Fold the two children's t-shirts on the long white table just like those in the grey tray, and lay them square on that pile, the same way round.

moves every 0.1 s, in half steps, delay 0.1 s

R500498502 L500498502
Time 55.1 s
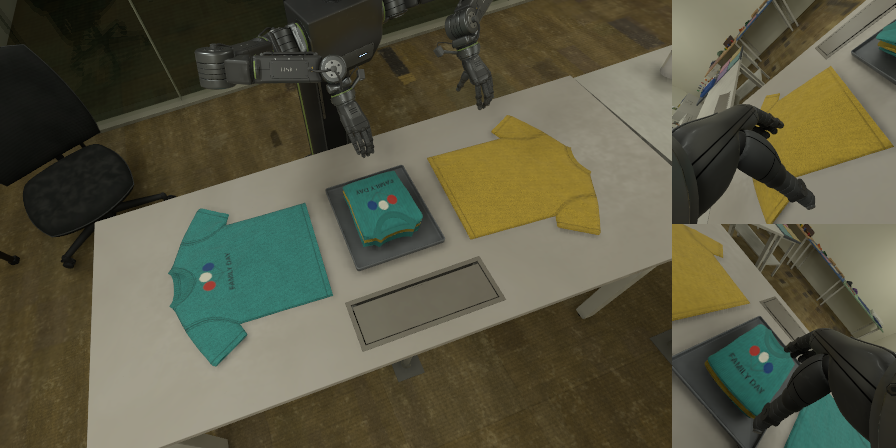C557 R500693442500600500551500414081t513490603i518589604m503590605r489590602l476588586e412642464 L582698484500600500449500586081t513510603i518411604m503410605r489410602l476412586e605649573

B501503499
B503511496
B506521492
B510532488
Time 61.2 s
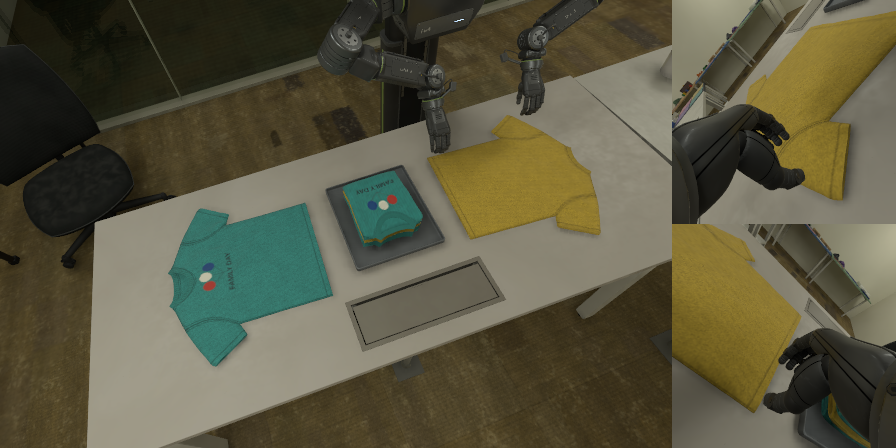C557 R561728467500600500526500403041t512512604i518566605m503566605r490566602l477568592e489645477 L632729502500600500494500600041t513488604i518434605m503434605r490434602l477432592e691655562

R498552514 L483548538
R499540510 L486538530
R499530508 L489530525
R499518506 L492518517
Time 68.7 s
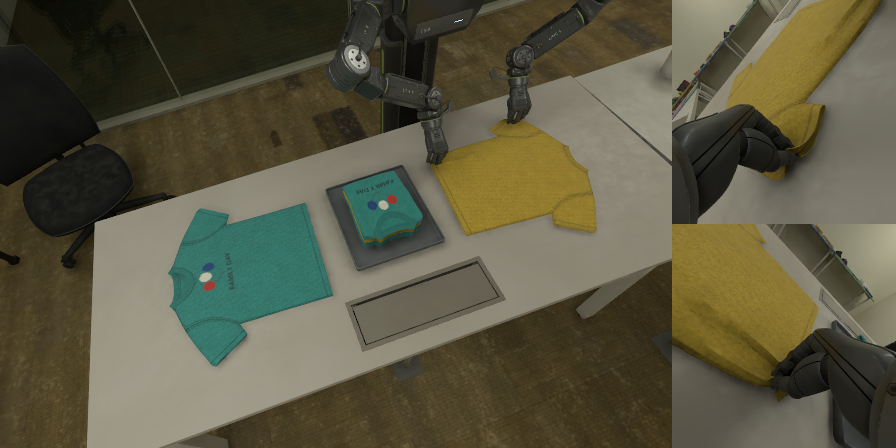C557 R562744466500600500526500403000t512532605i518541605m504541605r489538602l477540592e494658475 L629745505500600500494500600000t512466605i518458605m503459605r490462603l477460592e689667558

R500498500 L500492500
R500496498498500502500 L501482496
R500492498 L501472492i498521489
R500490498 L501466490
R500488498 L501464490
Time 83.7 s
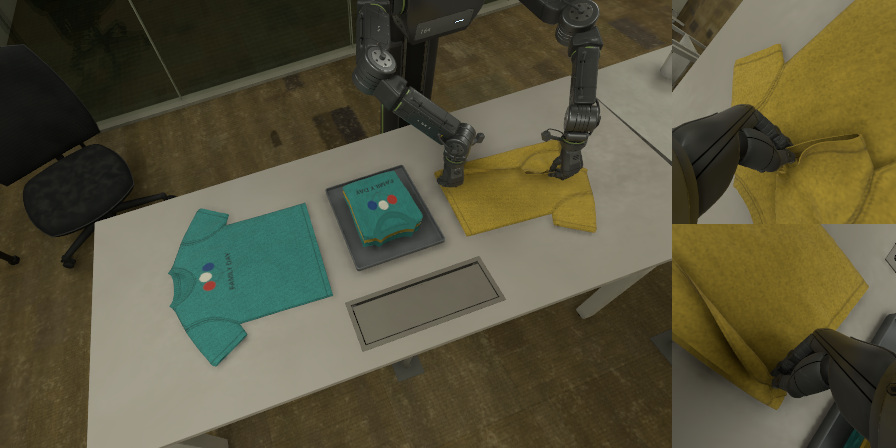C557 R567742446484576562520564426000t513534604i518542605m506542606r489539602l477541592e511659472 L644742443487591540472458586000t512464604i518457606m502458605r490461602l477460592e655666516

R500492498t500478501i500522500m499521500r499525500l500524500 Lt501524501i500481500m500478501r500478500l500474500
R500492498t500475501i499522499m499519500l502515500 L500494500t501527501i500478499m501480500
R500490498t500484500i499514499r502509499l501508499 L500492500t500518500i500486499r501492499l502492499
R502490498t500495499i499505499l501505499 L500492500t500506500m501495500r500493499l501497499
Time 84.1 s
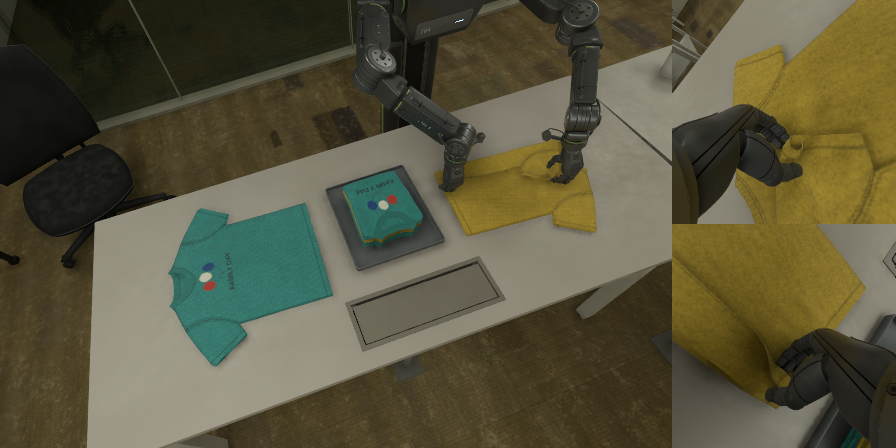C557 R567741445484576562520564426036t513515605i518564606m504563605r488564603l476564593e511659471 L645741442487591540472458586036t513485605i518437605m503437605r489439603l476434592e655666516

R502490496i500501500m499503500 L500492500i500499500
R502490496m500501500 L500492500t500499500
R501490496 L500492500r500499500
R501488496496500499500 L500490502498500500500
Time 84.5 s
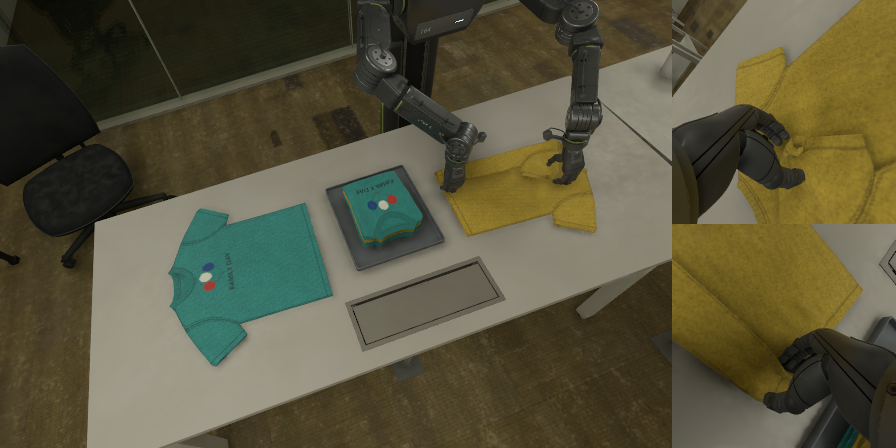C557 R567740444484576562520565426041t513513604i518566605m503566605r490566602l477568592e511658471 L645740442487591540472458586041t513488605i518434605m504434605r489434602l477433592e655666515

R501488496494500499500 L500490502496500499500
R501484496490500499500 L500486502492500499500
R501482496486500496500 L500482502490500497500
R503476494480500495500 L500476500486500496500
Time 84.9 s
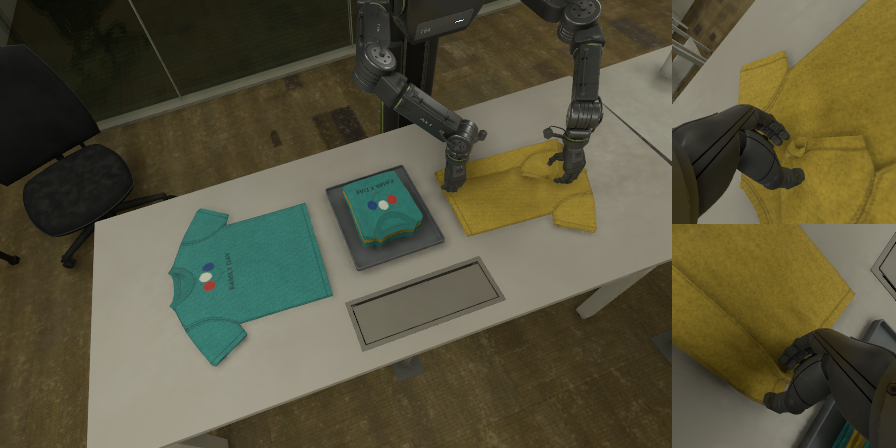C557 R567738443484579560520562424041t513513604i518566605m504566605r490566602l477568592e511657471 L645738441488592538472460587041t513487604i518434605m504434605r489434602l477432592e656665516

R501472490475500493500 L500470500485500494500e521472511
R502464486467500492500 L500464500481500493500e526466515
R502460484463500491500 L500460500479500493500e526464515
R504456484459500491500 L500454500475500493500
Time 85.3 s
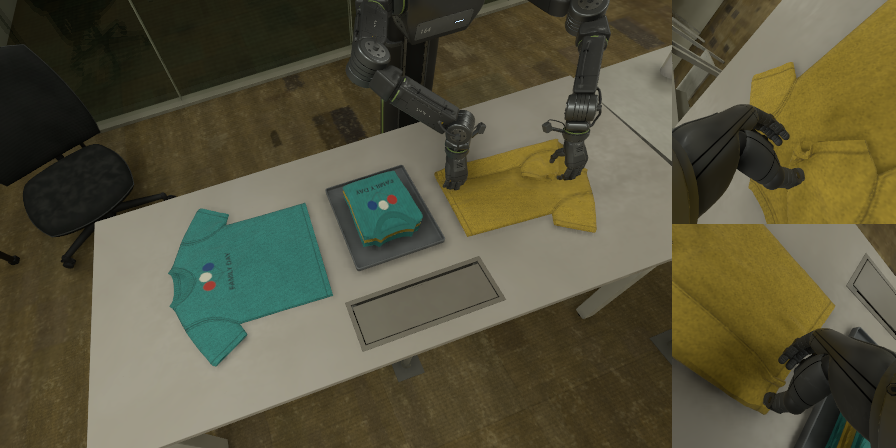C557 R568733441487587547522549416041t513513604i518566605m504566605r490566602l477568592e507653472 L645734441491595529470469590041t513487604i518434605m504434605r489434602l477432592e660660518

R504454482457500488500e477456507 L502452498475500493500
R504454484457500488500e479462507 L500452498475500493500
R504456484459500489500 L502456498475500493500
R504460486463500489500 L500458498477500493500
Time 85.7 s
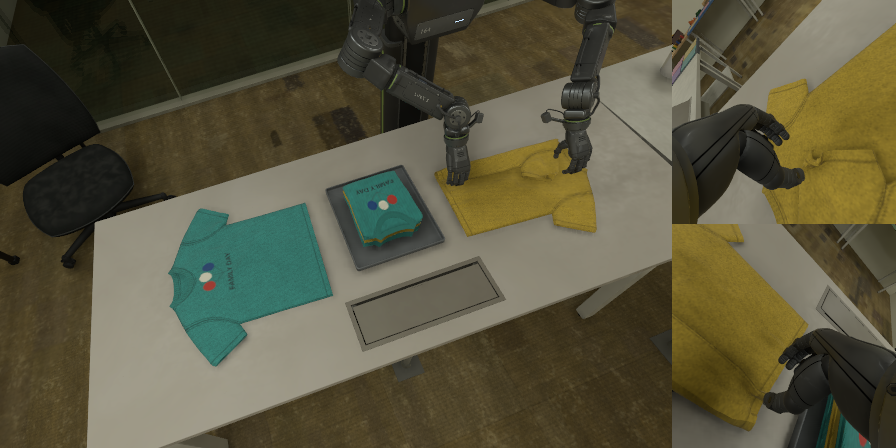C557 R569727437493596525524526407041t513513604i518566605m504566605r490566602l477568592e502646473 L645727439495599516469484594041t513487604i518434605m504434605r489434602l477432592e665654521

R504464486467500492500 L500464498478500495500
R504470488473502492500 L500468498482500496500
R503476492476502495500 L500476500486500496500
R501482494482500496500 L500480500490500497500
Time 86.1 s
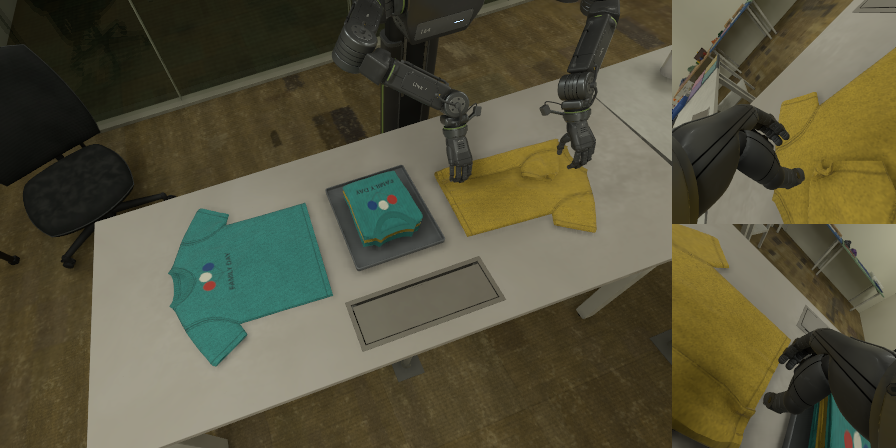C557 R569721434498600507525508403041t513513604i518566605m504566605r490566602l477568592e499643474 L646721438499600504469495595041t513487604i518434605m504434605r489434602l477432592e669651524

R501486496486500496500 L500486502492500497500
hold
hold
L500498502
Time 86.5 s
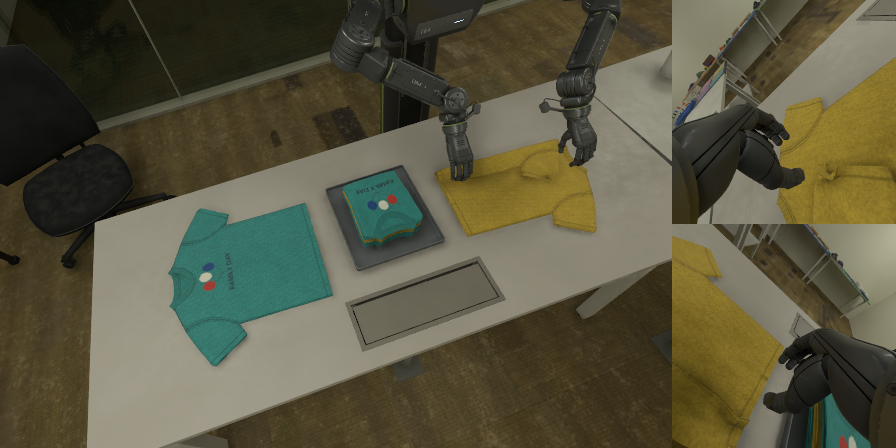C557 R570719433500600500525500403041t513513604i518566605m504566605r490566602l477568592e497643474 L646719438500600500469500595041t513487604i518434605m504434605r489434602l477432592e670650525

R500498502
L500498502
hold
B503500500
B512499500
B523498500
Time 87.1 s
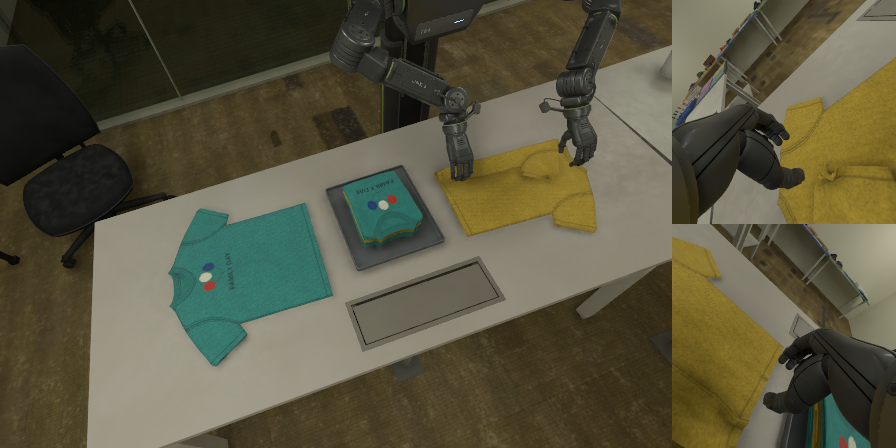C557 R570719433500600500525500403041t513513604i518566605m504566605r490566602l477568592e497643474 L646719438500600500469500595041t513487604i518434605m504434605r489434602l477432592e670650525

B534497500
B542497500
B545496500
B543496500
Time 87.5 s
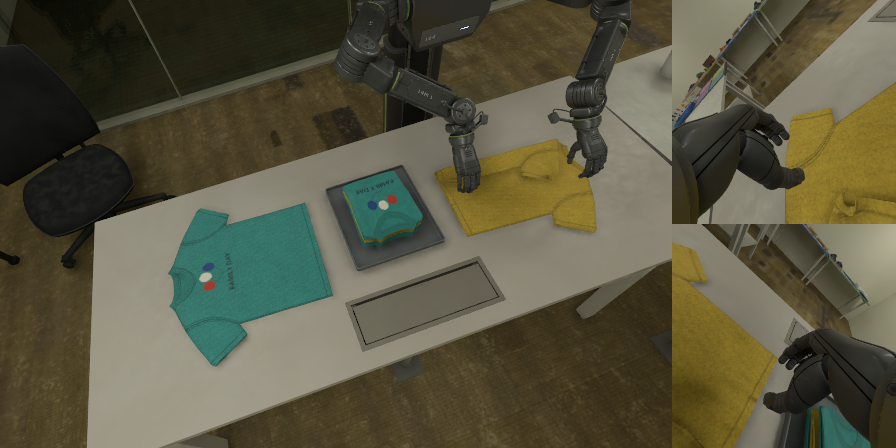C557 R573719419500600500525500403041t513513604i518566605m504566605r490566602l477568592e501643461 L649719425500600500469500595041t513487604i518434605m504434605r489434602l477432592e673650512

B538497499
B530498499
B518499500
hold
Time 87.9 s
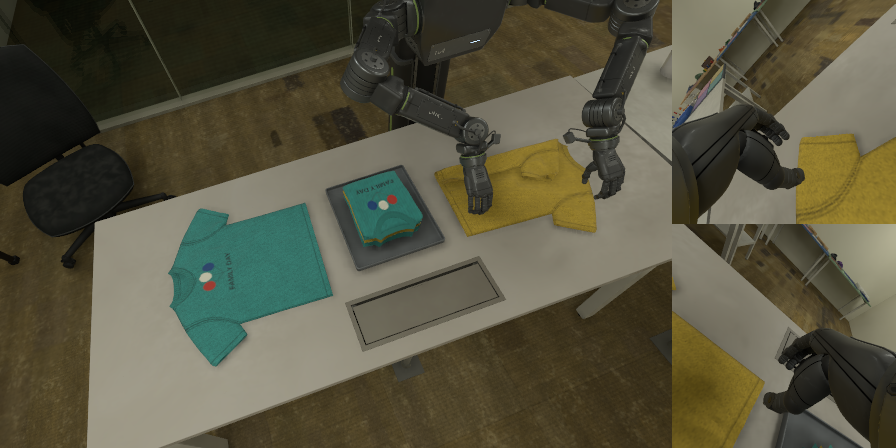C557 R577720403500600500524500403041t513513604i518566605m504566605r490566602l477568592e504643445 L653719408500600500469500595041t513487604i518434605m504434605r489434602l477432592e677650496

hold
hold
hold
hold
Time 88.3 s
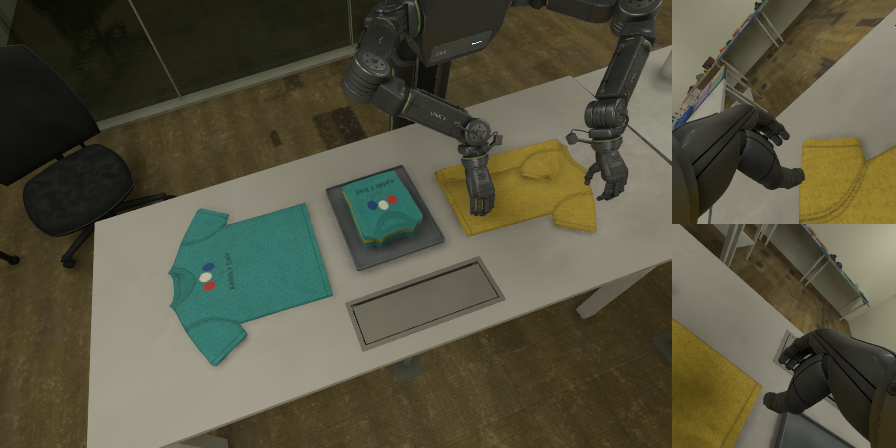C557 R577719402500600500524500403041t513513604i518566605m504566605r490566602l477568592e504643443 L653718408500600500469500595041t513487604i518434605m504434605r489434602l477432592e678650495

hold
hold
hold
R500504502 L500500498500504500500
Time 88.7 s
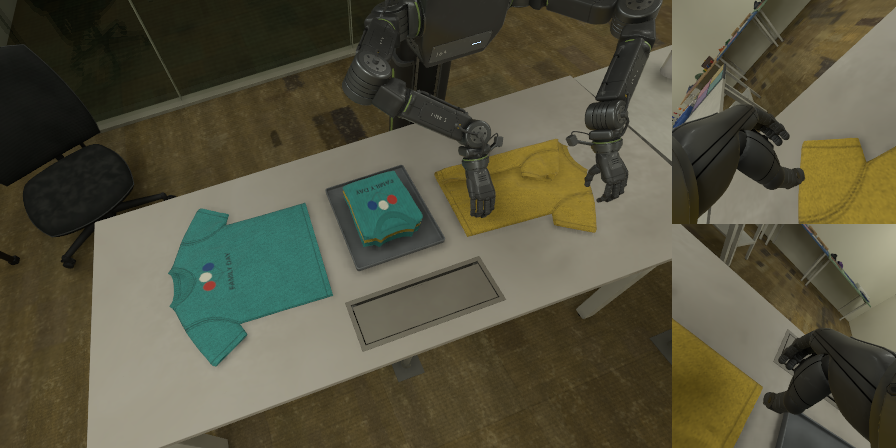C557 R577719401500600500524500403041t513513604i518566605m504566605r490566602l477568592e505643443 L653719407500600500469500595041t513487604i518434605m504434605r489434602l477432592e677650494

R500512498 L501506492500506500500
R501524494 L502516482500512500500
R501534492 L503524476498518500500
R501546490 L504536470498526500500
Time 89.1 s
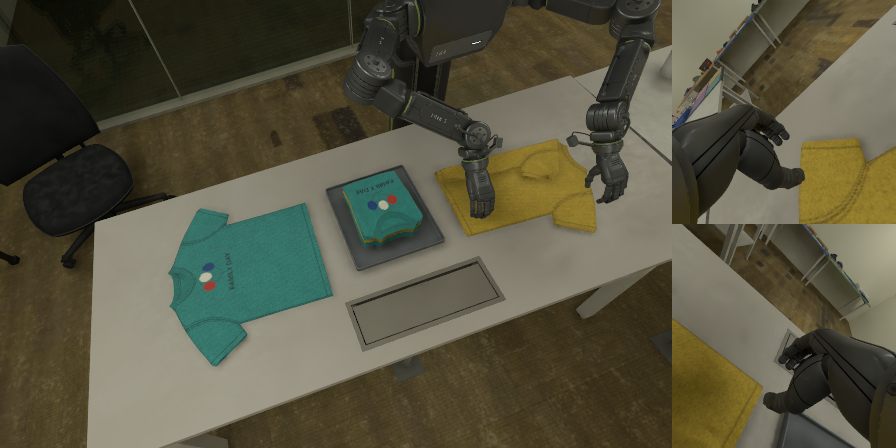C557 R577721401500600500524500403041t513513604i518566605m504566605r490566602l477568592e505644443 L653720406500600500472500596041t513487604i518434605m504434605r489434602l477432592e677651494

R503556490 L502548466500532500500
R503564492498502500500 L502558466500534500500
R503566494e523540493 L502566468498532500500
R501562496e521534493 L501566476498526500500
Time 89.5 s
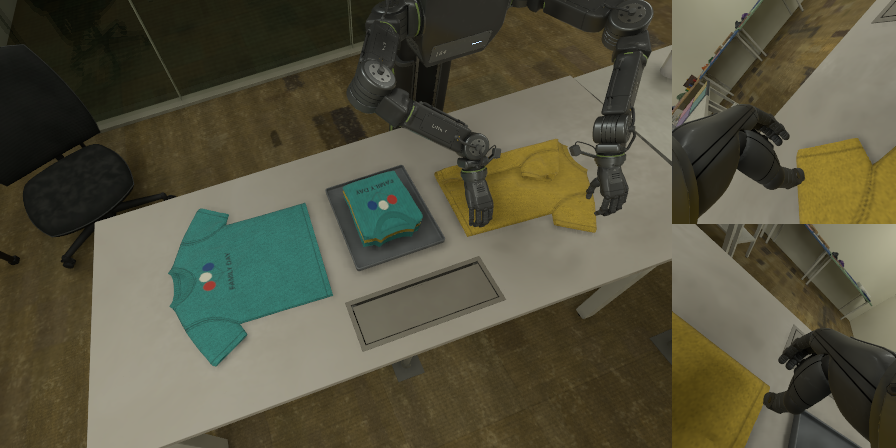C557 R578730399500600500524500403041t513513604i518566605m504566605r490566602l477568592e508649442 L654727400500600501488499599041t513487604i518434605m504434605r489434602l477432592e673657491

R500552498 L500560482498520500500
R500538500 L499548490498514500500
R500528500 L499536496
L498522498498504500500
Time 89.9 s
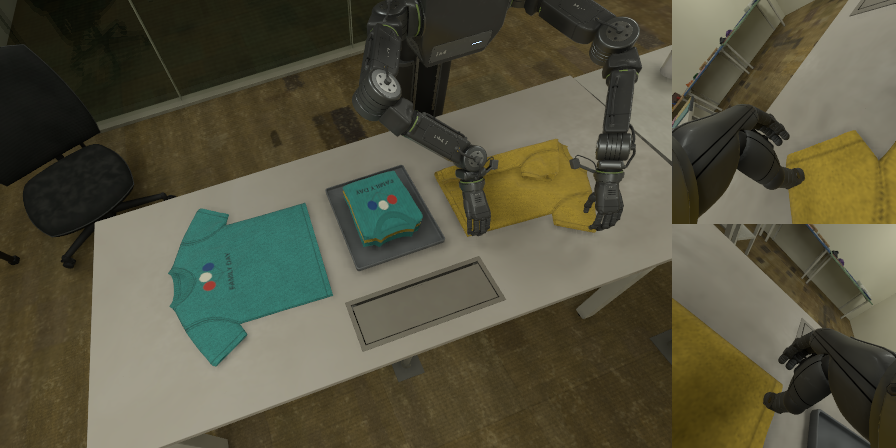C557 R578739398500600500524500403041t513513604i518566605m504566605r490566602l477568592e511655441 L654738396500600500501500600041t513487604i518434605m504434605r489434602l477432592e668665488

R500508502
hold
hold
hold
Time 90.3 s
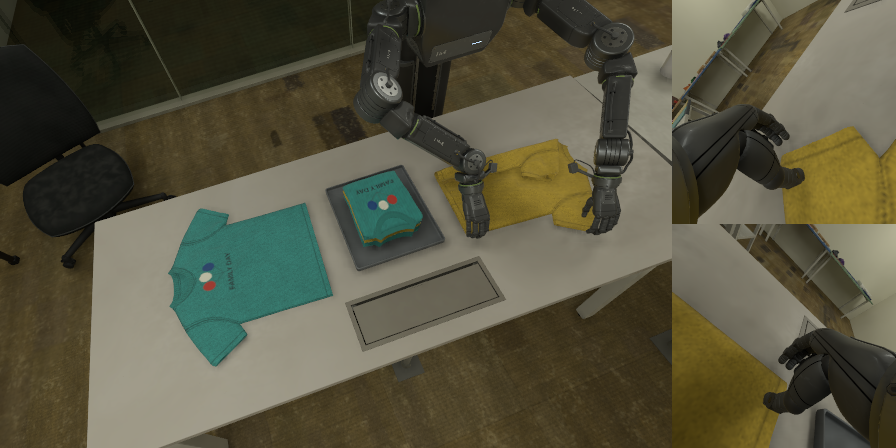C557 R578741398500600500524500403041t513513604i518566605m504566605r490566602l477568592e511656441 L654741395500600500503500600041t513487604i518434605m504434605r489434602l477432592e667668487

L499498504
R500504502 L499504504
R500510502 L499512504
R500516502 L499518504
R500516502 L499518504
R500514502 L499516504
